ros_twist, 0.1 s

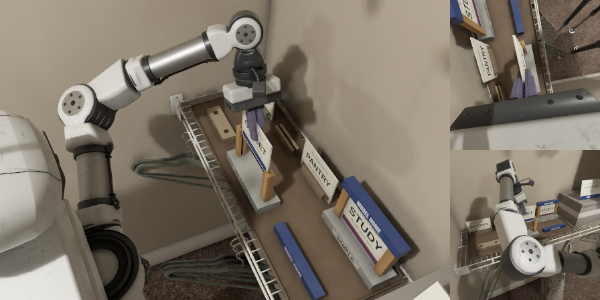R 633 146 1225, -4 -37 -93, -99 12 0, 3. Base. Camera 297 -309 1833, 32 56 -76, 87 -49 0

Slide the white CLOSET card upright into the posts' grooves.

twist: {linear: {x: 0.001, y: -0.001, z: -0.123}, angular: {x: 0.00, y: 0.00, z: 0.00}}
gripper: {position: 0.000}
cmd_vel: {linear: {x: 0.000, y: 0.000}, angular: {z: 0.00}}
